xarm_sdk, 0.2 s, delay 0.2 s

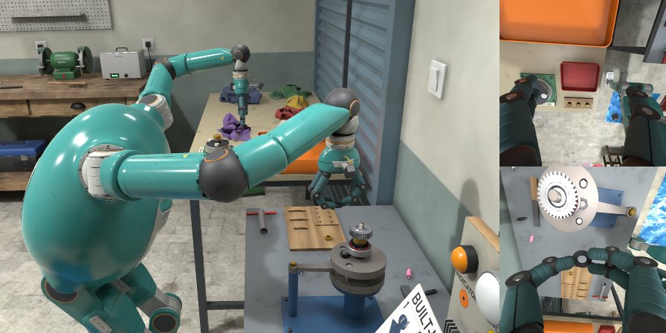R 581 -249 254, 1 1 -100, -98 -18 -1, 17, tips 0 -20 129, 12 14 130, -12 14 130. L 362 499 252, 1 -1 -100, 0 -100 1, 126, tips 0 75 145, 12 -74 147, -12 -74 147. Base. Camera 392 -1140 726, -1 92 -38, 100 0 -2
right.set_servo_cartesian([581.0, -249.4, 253.6, -179.5, 0.7, -79.9])
right.set_gripper_position(113)
right.move_thumb(0.0, -19.7, 129.3)
right.move_index(11.5, 14.0, 130.0)
right.move_middle(-11.5, 14.1, 130.0)
left.set_servo_cartesian([362.0, 498.8, 252.4, 179.7, -0.5, 0.1])
left.set_gripper_position(850)
left.move_thumb(0.0, 75.1, 145.4)
left.move_index(11.5, -74.1, 146.5)
left.move_middle(-11.5, -74.1, 146.5)
base.move(0.0, 0.0, 0.0)

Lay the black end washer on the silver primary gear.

right.set_servo_cartesian([581.4, -290.6, 263.9, -179.6, 0.8, -80.3])
right.set_gripper_position(14)
right.move_thumb(0.0, -16.8, 128.0)
right.move_index(11.5, 11.9, 129.1)
right.move_middle(-11.5, 12.1, 129.2)
left.set_servo_cartesian([362.1, 498.9, 252.2, 179.7, -0.5, 0.1])
base.move(0.0, 0.2, 0.0)
